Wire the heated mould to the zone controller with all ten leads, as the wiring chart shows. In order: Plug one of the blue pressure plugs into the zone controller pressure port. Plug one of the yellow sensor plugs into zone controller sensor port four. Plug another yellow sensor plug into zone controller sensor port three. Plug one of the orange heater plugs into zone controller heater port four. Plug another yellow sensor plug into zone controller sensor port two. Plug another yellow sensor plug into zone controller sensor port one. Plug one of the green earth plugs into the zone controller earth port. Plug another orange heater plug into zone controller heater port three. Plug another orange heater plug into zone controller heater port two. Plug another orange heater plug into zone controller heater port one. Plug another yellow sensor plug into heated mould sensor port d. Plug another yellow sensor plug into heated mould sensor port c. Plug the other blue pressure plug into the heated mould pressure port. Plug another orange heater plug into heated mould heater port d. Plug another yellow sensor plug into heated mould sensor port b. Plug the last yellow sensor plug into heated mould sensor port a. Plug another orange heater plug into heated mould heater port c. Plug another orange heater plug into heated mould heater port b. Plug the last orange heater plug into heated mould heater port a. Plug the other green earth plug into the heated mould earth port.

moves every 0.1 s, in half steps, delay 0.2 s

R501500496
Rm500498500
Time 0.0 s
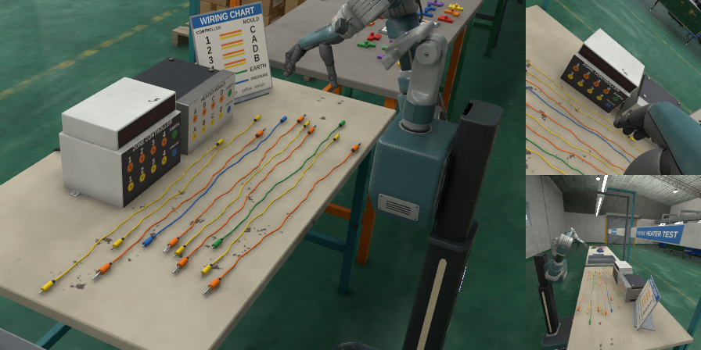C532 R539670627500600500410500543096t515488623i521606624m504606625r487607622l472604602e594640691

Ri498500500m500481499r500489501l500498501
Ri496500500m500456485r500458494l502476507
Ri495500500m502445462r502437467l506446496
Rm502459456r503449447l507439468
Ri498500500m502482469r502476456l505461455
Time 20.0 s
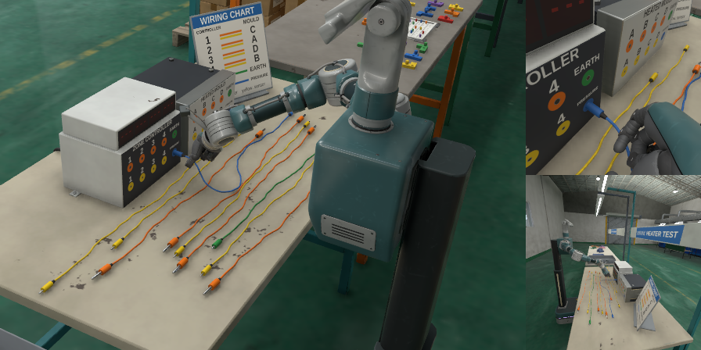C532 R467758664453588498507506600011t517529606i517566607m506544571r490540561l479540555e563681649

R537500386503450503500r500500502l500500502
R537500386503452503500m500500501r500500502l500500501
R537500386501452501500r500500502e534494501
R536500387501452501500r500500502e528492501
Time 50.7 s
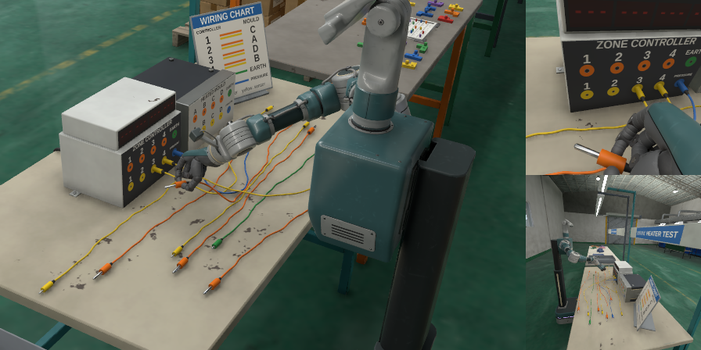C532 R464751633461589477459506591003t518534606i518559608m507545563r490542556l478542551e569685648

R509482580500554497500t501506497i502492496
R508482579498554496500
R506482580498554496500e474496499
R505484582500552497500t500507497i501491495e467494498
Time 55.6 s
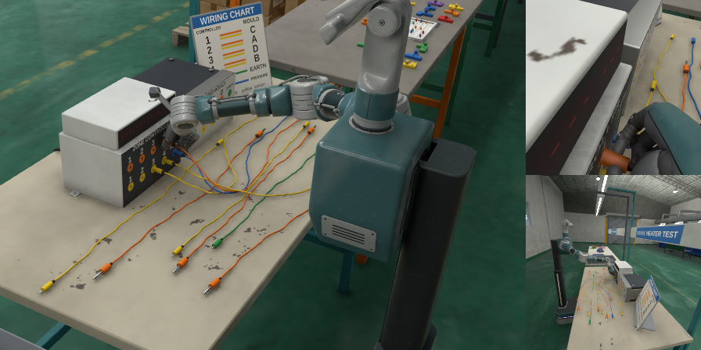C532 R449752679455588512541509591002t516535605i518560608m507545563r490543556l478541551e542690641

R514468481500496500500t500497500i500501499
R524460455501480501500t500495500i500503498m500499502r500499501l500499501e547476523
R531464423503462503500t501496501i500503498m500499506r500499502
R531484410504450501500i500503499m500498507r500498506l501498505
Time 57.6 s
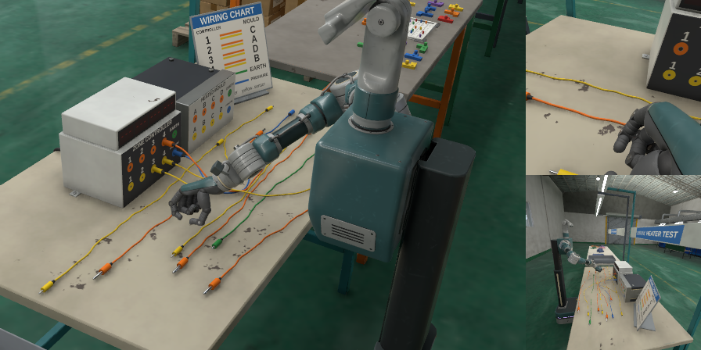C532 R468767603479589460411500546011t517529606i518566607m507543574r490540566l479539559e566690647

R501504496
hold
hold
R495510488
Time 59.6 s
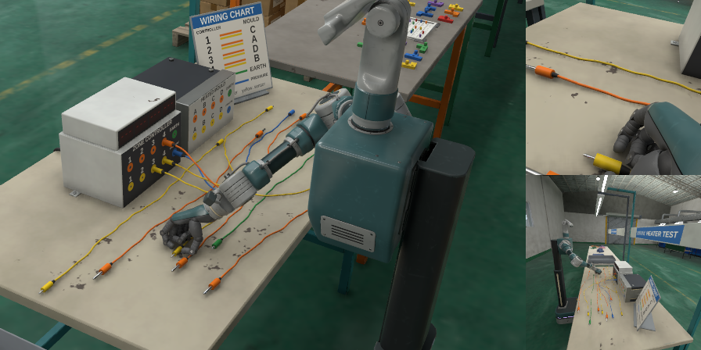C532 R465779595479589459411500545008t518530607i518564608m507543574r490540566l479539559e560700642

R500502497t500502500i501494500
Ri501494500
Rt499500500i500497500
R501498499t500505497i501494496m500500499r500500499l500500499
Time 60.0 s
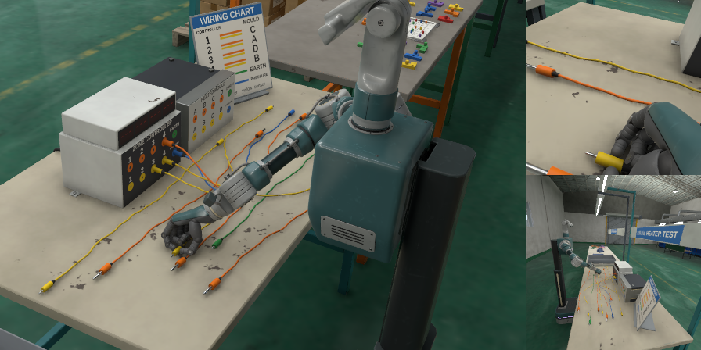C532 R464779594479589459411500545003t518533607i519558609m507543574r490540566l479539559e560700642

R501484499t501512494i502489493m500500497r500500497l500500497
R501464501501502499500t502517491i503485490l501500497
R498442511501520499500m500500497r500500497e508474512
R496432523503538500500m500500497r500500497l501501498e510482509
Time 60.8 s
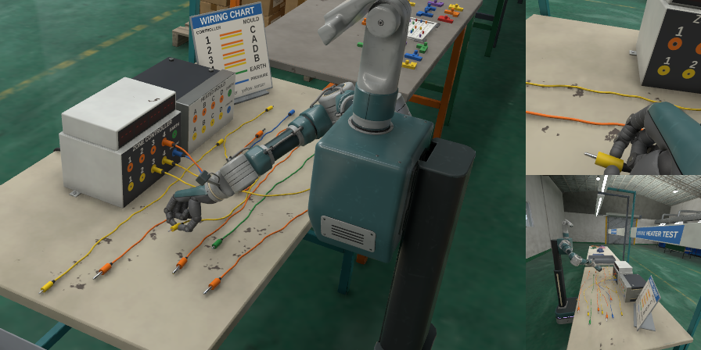C532 R462764604468590470431500573000t518535606i519556608m507544568r490540560l479540555e562696644

R484488569504556498500m500500497r500501497l500501498
R486490570504556498500e473506492
R486492570504556498500e467504492
R484492572504554498500m500501499r499501499l500501499
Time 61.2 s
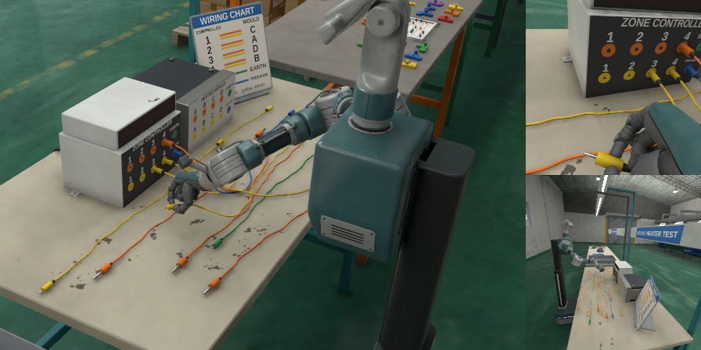C532 R459761620460591486466499594000t518535606i519556608m507544564r491541557l479541552e558698642

R483494570501554499500
R480492571501556499500
R480496571504556498500m500501499r500502499
R478500566504554498500e440508474
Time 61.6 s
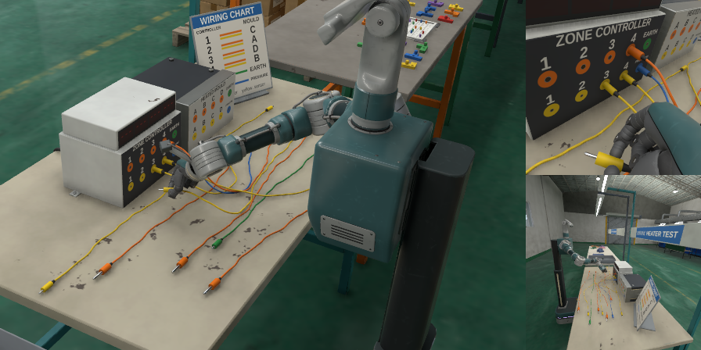C532 R455760637459591504507499600001t518535606i519556608m507545563r490542556l478542551e549700639

R473514554504546498500e437508468
R468526539501536499500
R473530524501520499500
R481522512
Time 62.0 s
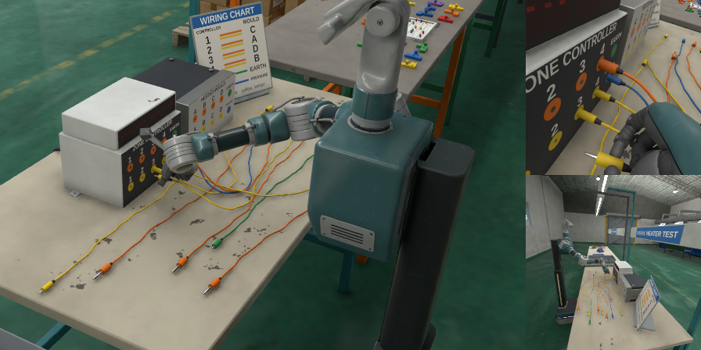C532 R450763650464591519540497591001t518535606i519556608m507545562r490543556l478542551e537703633

R492512503
R499502499501500501500
hold
R501498496
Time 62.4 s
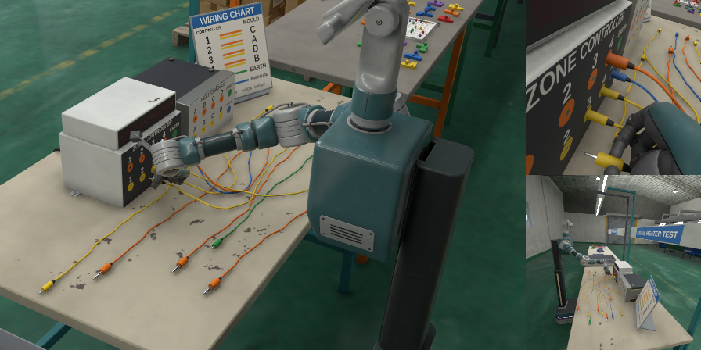C532 R447766652465591521543496590001t518535606i519556608m507545562r490543556l478542551e533704630

R501498496500500500500
hold
R501498499
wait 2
R496500499500502500500
R489502501500504500500
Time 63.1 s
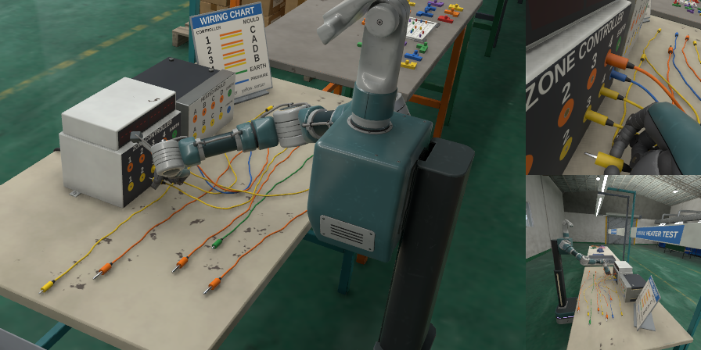C532 R447766652465591521543496590001t517535606i519556608m507545562r490543556l478542551e533704630

R485504502499506501500
R485504502500506503500
R487502502501504501500
R490500502
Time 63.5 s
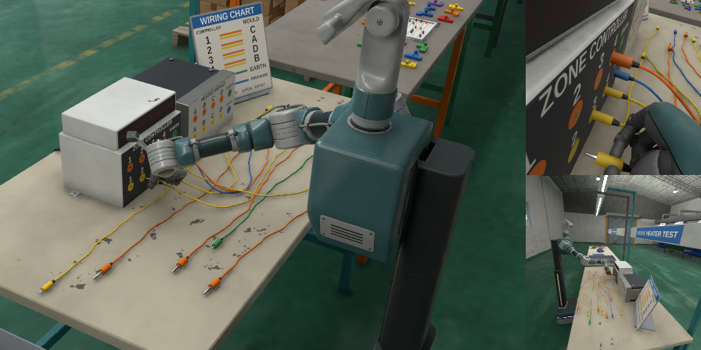C532 R444767653465591522547497588001t517535606i519556608m507545562r490543556l478542551e530705627

R492498503
R492498503
R493498502
hold
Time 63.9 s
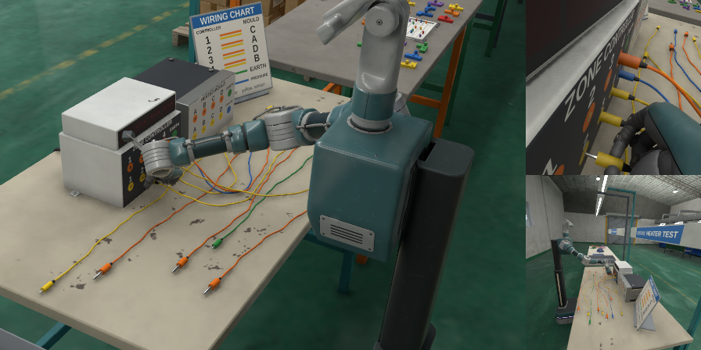C532 R442767654465591522547496588001t517535606i519556608m507545562r490543556l478542551e528705625

hold
hold
R496498499t503521487i504480486
R491498498t504523485i505478484
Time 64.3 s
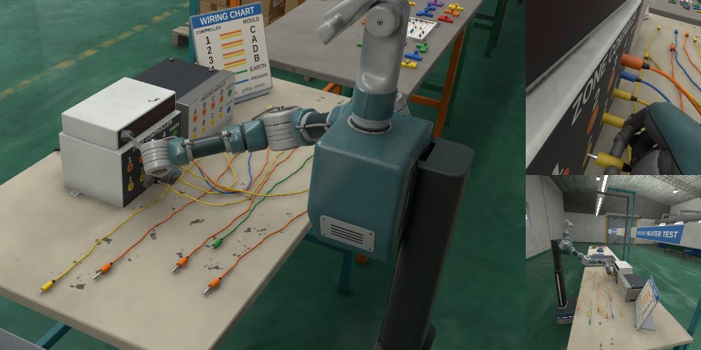C532 R442767654465591522547496588001t517535606i519556608m507545562r490543556l478542551e527705625

R486498498t504524484i505477483
R483498498
R479498497
R474498499t504523485
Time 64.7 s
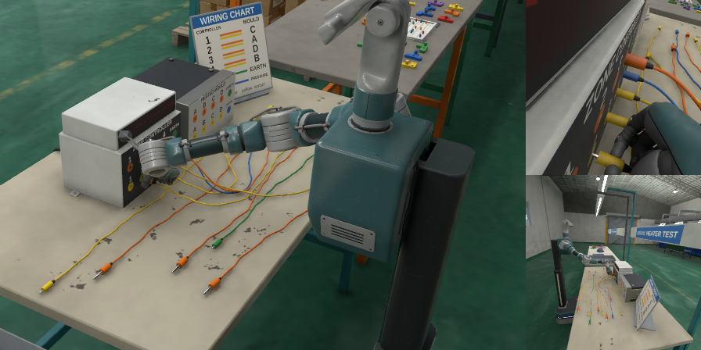C532 R440768654466591523548496588000t517535606i519556608m507545562r490543556l478542551e525705623

R470498500
R469498502
R474500499
R479500497
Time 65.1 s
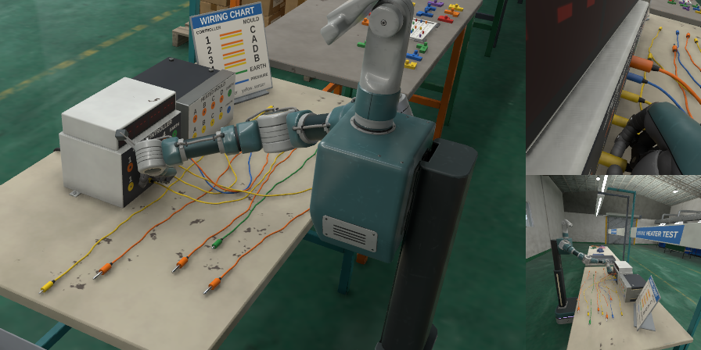C532 R438767655466591523548496587000t514536605i518557608m507545562r490543556l478542551e522704621

R489500501
R497500503
R497500503
hold
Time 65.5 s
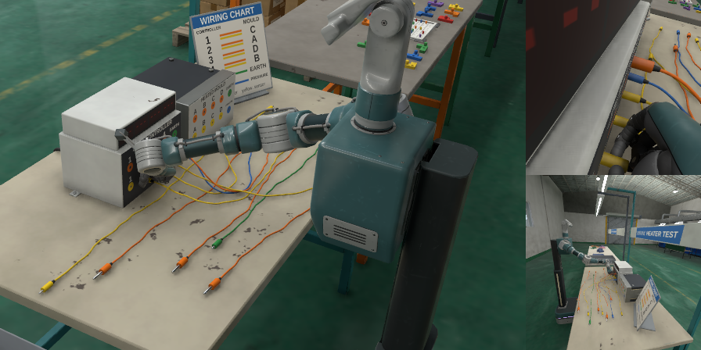C532 R438767655465591523548496588000t514536605i518557608m507545562r490543556l478542551e523705622

hold
R497500497t505517490i504481488
R502500494t501506497i501493497
R505500494t499500500i500500501e505494507
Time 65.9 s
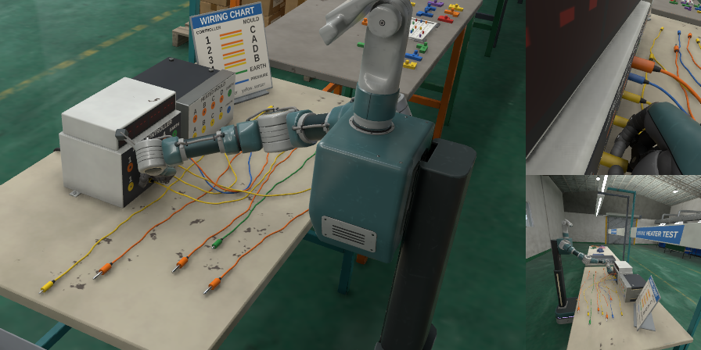C532 R438767655465591523547496588000t515536605i518557608m507545562r490543556l478542551e523705622

R505498494t499499500i500501500
R508484491t500498500i500501500
R509468478t500497500i500501499
R497458444t500494500i499506499m500499502r500499501l500499501
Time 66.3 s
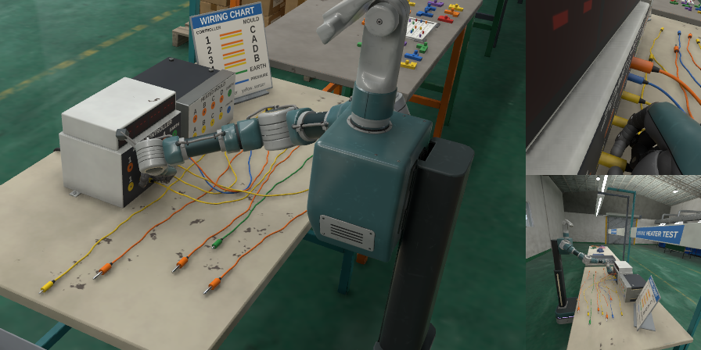C532 R439766654465591522547496588003t514535605i518559609m507545562r490543556l478542551e525703624

R479460409500494500500t501494501i499507498m500499505r500499502l500498504
R464474396500474500500t502496501i499505499m500499506r500498506l500499503e482498487
R460490400499456501500t503499501m500500506r500499504l501499505e494498498
R462500407497446500500m499500506r500499507l501499504e501500501
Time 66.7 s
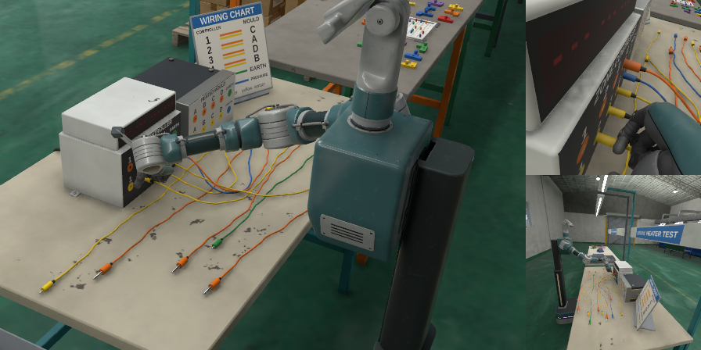C532 R435759638463591519540497592012t515528606i517566607m507544567r490542558l478540554e523703623

R463502409497444500500m499499505l501499504
R460502406497444503500r500499503l500500502
R460502403497444503500m500500502r500500502l500500502e493498493
R459500405499444501500e487492494
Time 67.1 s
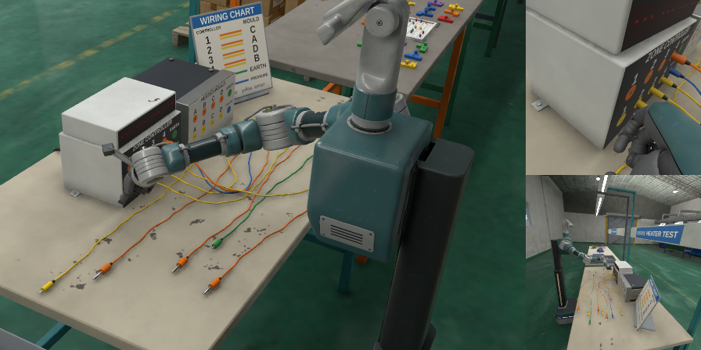C532 R426759618458591502500498600011t517528606i517566608m506543573r490540565l479539559e523703622

R459500405499444501500e485494490
R460502406497444503500e484498485
R459500408497444503500e481496483
R458502406497444503500e476496479
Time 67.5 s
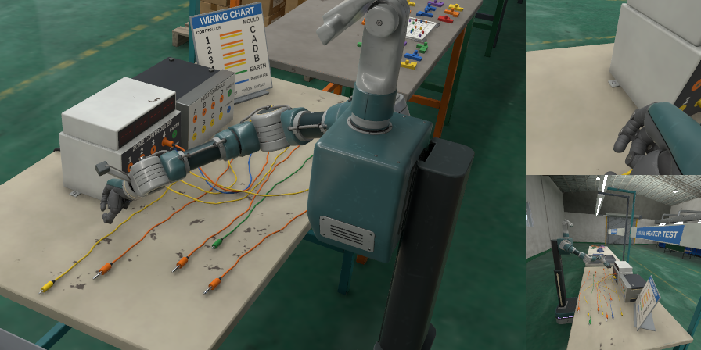C532 R417760597461590483460499591011t517528606i517566608m506544574r490541566l478539560e520702620

R458504406499446501500e469494472
R458508406499446501500e464492465
R458514409497446503500e462492458
R461524420496452502500
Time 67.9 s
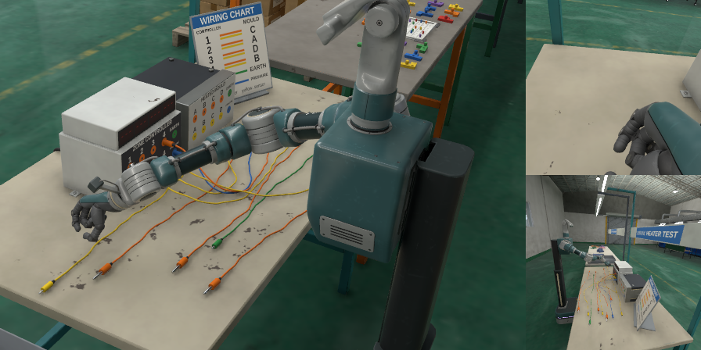C532 R408761577470590468426500567011t517528606i517566608m506544574r490541566l478539560e513701614

R469534435499462501500
R480532456499480501500
R492526476
R498514490500500500500
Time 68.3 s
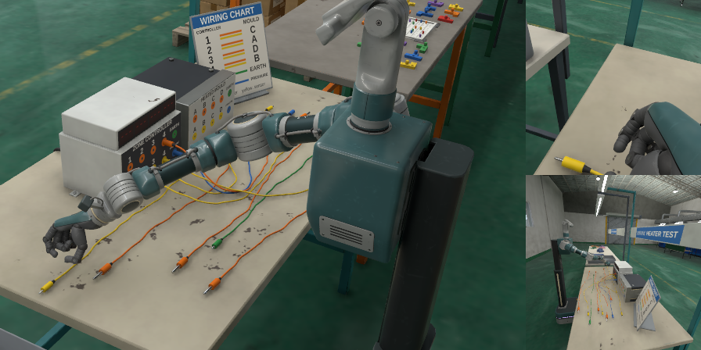C532 R401767562480589459410500544011t517528606i517566608m506544574r490541566l478539560e506701604

hold
R501500499
hold
R501502496
R494510486500508500500
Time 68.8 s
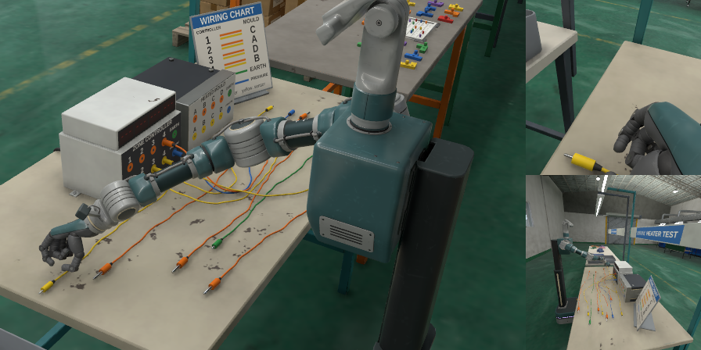C532 R400769562480589459410500544011t517528606i517566608m506544574r490541566l478539560e506702602

R484520475501514501500
R481530467501516501500
R481534470500516500500
R489530479500512500500
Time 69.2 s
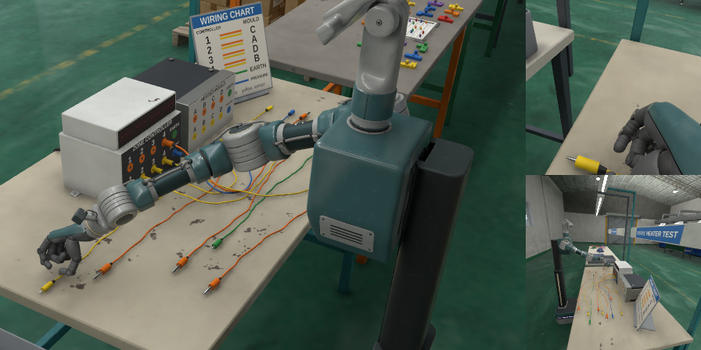C532 R398773558477589461413500550011t517528606i517566608m506544574r490541566l478539560e504705594

R496522489
R500510497
hold
hold
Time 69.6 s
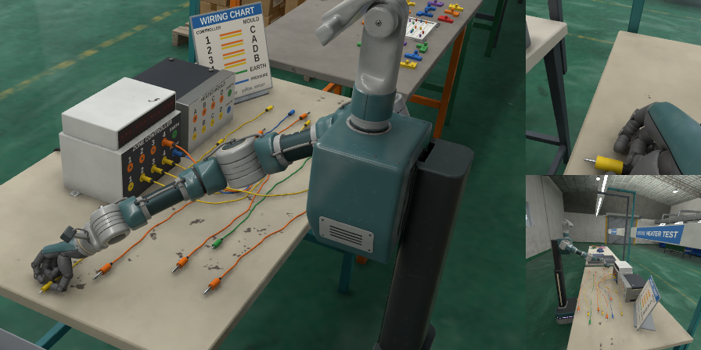C532 R395779555475589462417500556011t517528606i517566608m506544574r490541566l478539560e502707586

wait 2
R503500500
R504502501
Ri500499500
hold
Rt500499500
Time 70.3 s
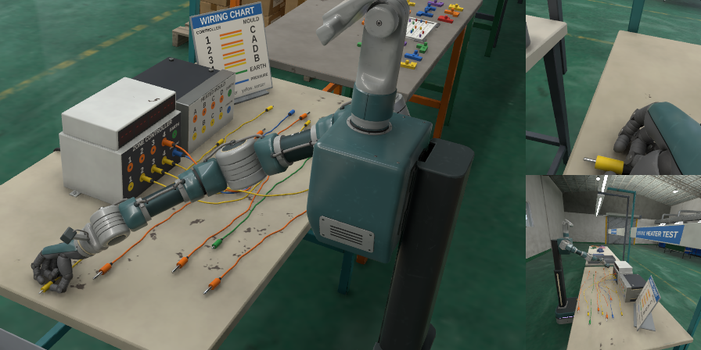C532 R395779555474589462417500556011t518529606i517566607m506544574r490541566l478539560e502708586

hold
Rt500505500i501495500
Rt500505500
hold
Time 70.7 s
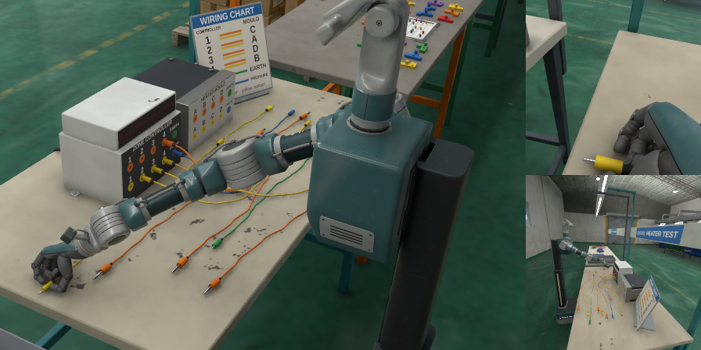C532 R395779555474589462417500556010t518529606i518565607m506544574r490541566l478539560e502708587

Ri500495500
hold
Rt499502500i500496500
Rt499501499i500498499
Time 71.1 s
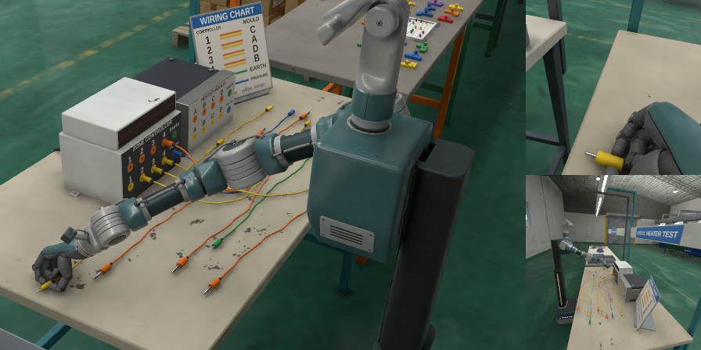C532 R395779555475589462417500556003t518533606i518559607m506544574r490541566l478539560e503708587

Rt500507496i501492496m500500498r500500498l500500498
Rt501513493i502487493m500500497r500500497l501500497
Rt502515492i503486492m500500497
R503490497t501513494i500488493m500500497r500500497l501501497
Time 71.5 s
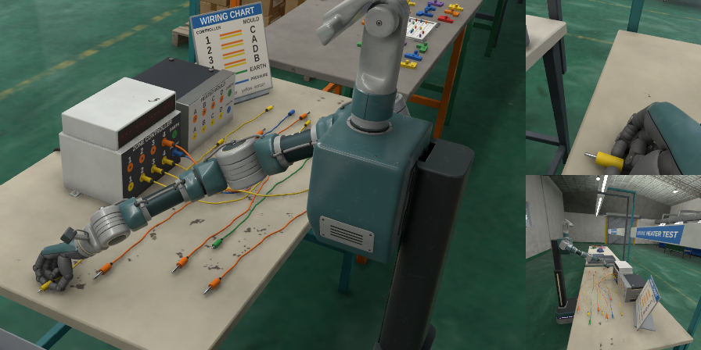C532 R395779555475589462417500556001t518534605i521557607m506544572r490541565l479539558e503708587

R503474500t502515492i497487493m500500497r500500497
R514450515500508500500t502513494i499488494m500500497l501500498e504480547
R531426541501526499500t502508496i498493497m500500497r500500497l500500498e514474574
R549428568501542499500t502507496m500500497l500500498e526482582
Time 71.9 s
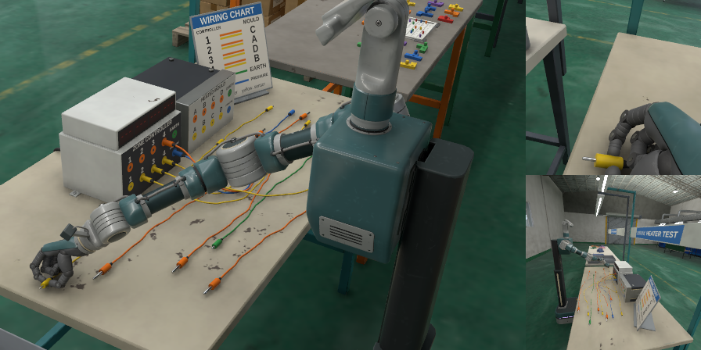C532 R396774556474589463418500558000t516535606i521556607m506544568r490540561l479540555e503706592

R560450586501548499500t502509495i499492495m500500497r500500497l500500498e537494576
R567474597501550499500t502511494i500491494m500500497r500501497l500501498e542502564
R567484599501552499500t502512493i501489493e542504556
R567490599503552497500t502514492i502488492m500501498l500501499e538502547
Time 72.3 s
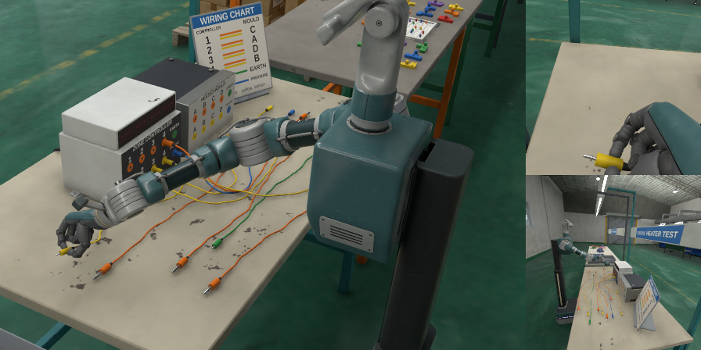C532 R408763575464590474442500581001t517534606i519556608m506544565r490541558l479540553e511704609

R567492599503552497500t502515491i502486491r499501499l500501499e538504542
R567494599503552497500e538504536
R568494601503552497500t502515492r499501499e536504532
R566494601503552497500i501487492r500501499e534502531
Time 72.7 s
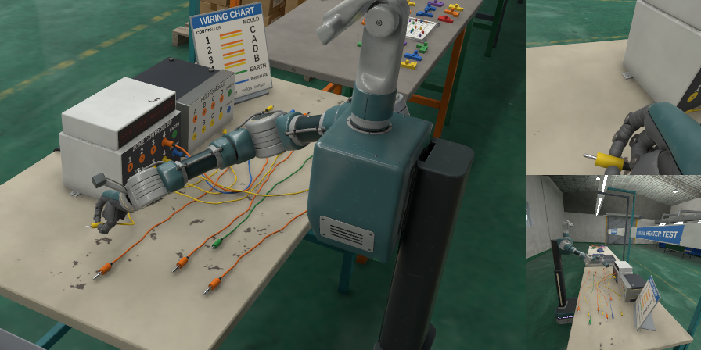C532 R422761597458590491476499597001t517535606i521556607m506545563r490542556l478541551e519704618

R566494601503552497500e531500528
R564496600503552497500e528498525
R564496600503552497500e528498522
R550506595501548499500e518502513
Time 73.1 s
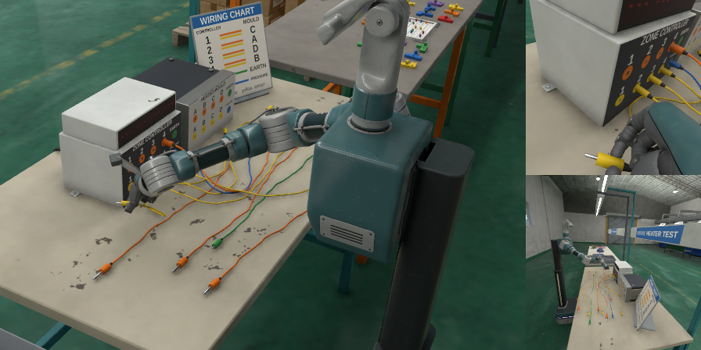C532 R436760619459591508514498599001t516535606i519556607m506545563r490543556l478542551e527704625

R528522583501540499500t502511495i502490494r500501500e500506497
R505532561501526499500t502509496i502491495
R490530529501512499500t501506497i501494497
R491518510
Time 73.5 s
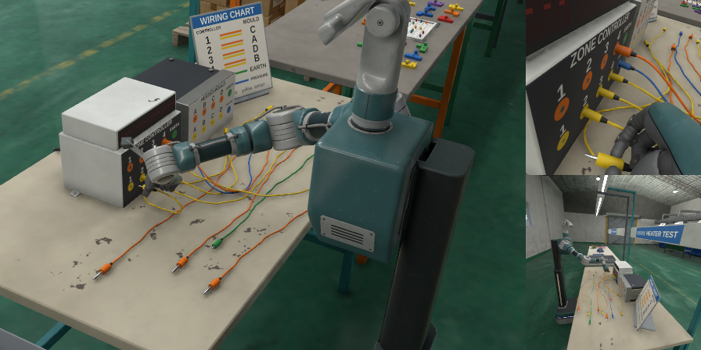C532 R443764638464591519542497591001t516534606i519556607m506545563r490543556l478542551e528705626

R494506500
Ri501493496
hold
hold
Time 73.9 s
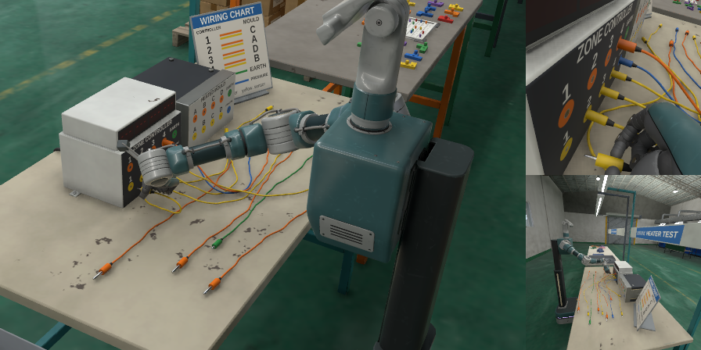C532 R441766640465591520543497590001t516534606i519556608m506545563r490543556l478542551e527706624

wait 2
R501496496
hold
R500498497
hold
Rt499506497
R500498497501500501500
